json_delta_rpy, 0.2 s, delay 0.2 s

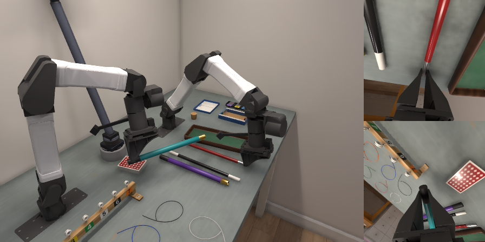R 189 -82 914, 27 -14 -95, -81 51 -30, 18. L 474 215 815, 18 0 -98, 1 100 0, 12. Camera 654 -505 1391, -47 73 -49, 84 54 0

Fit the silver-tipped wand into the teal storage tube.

{"right": {"grip": 0.10}, "left": {"position": {"x": -2.2, "y": 1.4, "z": 12.1}, "rotation": {"roll": 0.1, "pitch": 0.8, "yaw": 0.2}, "grip": 0.02}}
